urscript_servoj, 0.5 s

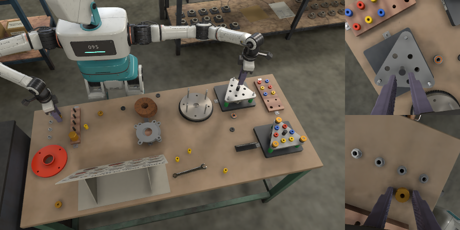R joints 111 63 -124 133 -93 73 -43, 326 -255 17, 0 0 -100, -94 -34 0, 40. L joints 120 94 -93 60 -106 111 -139, 260 738 164, 0 0 -100, 98 -21 0, 25. Torso joints 296. Base. Camera 1089 318 1157, -54 4 -84, 7 100 0
servoj([1.9453, 1.1055, -2.1697, 2.3182, -1.6239, 1.2684, -0.7439]) # right
rq_move(174) # right
servoj([2.0896, 1.6436, -1.6276, 1.0397, -1.8463, 1.9449, -2.4346]) # left
rq_move(204) # left
set_torso([0.296])
set_base([0.000, 0.000, 0.0000])

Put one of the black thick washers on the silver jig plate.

rq_move(254) # right
set_base([0.000, 0.000, -0.0001])
